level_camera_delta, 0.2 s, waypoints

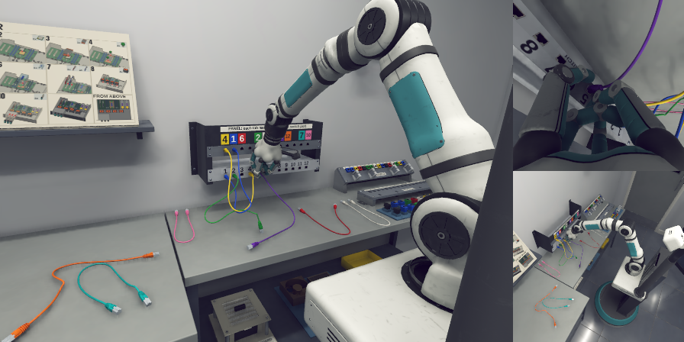R 24 280 967, -20 88 42, -89 1 -45, 20, tips 0 -22 146, -15 5 114, 10 16 144, -4 12 145, 20 7 89. Base. Camera 1308, 0 27 96, 100 -2 0

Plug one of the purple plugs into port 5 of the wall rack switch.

R500500500500500500501t500500498i496501493m499499500r490496502l499499504 B500500500
